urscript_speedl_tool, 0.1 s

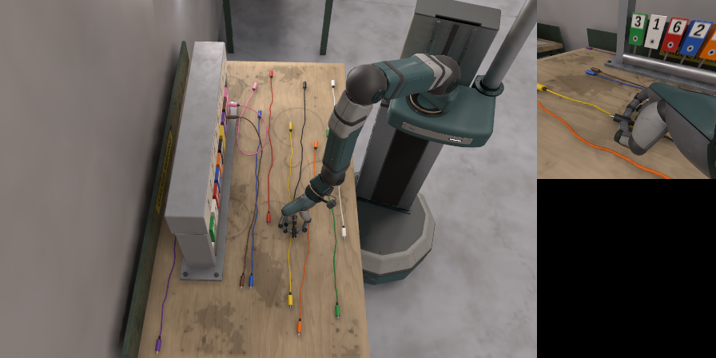R 79 1332 648, -2 83 -55, -100 0 4, 2, tips 19 33 107, 20 56 109, 7 44 64. Base. Camera 1340, 0 84 54, 100 0 0

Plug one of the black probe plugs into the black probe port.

speedl(in_tool([-0.010, 0.009, 0.034, 0.00, 0.00, 0.00]), a=5)
rq_move(255)
set_thumb([0.002, -0.023, 0.015])
set_index([0.004, 0.034, 0.021])
set_middle([0.000, 0.000, 0.000])
set_base([0.000, 0.000, 0.00])
